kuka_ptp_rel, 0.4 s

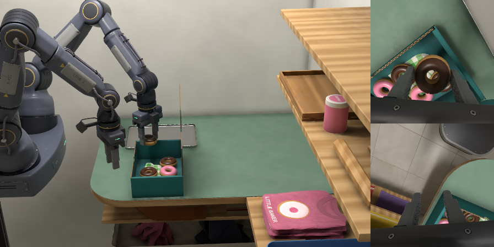R joints -18 22 -15 118 -21 43 -11, 387 -200 183, 0 0 -100, -50 87 0, 35. L joints -12 49 4 95 -32 46 -2, 485 87 112, 0 0 -100, 67 75 0, 56. Torso joints 575. Base. Camera 604 -1617 1000, 1 90 -44, 100 -2 -2

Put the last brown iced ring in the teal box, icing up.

L: PTP_REL {A1 -1.85, A2 1.33, A3 -0.01, A4 -0.93, A5 0.09, A6 0.33, A7 1.78}
L: GRIP(53.5)
